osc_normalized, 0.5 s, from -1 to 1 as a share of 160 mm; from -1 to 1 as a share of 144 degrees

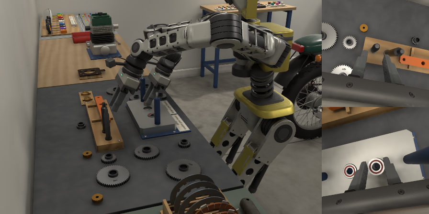R 427 -38 72, 50 2 -87, 2 -100 -1, 33. L 585 156 152, 50 1 -86, 2 -100 0, 32. Base. Camera 710 1248 648, -23 -88 -42, -97 26 -1

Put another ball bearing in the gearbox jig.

[0.008, -0.002, -0.085, 0.000, 0.000, 0.000, 0.57, 0.161, 0.007, -0.268, 0.000, 0.000, 0.000, 0.42, 0.000, 0.000, 0.000]
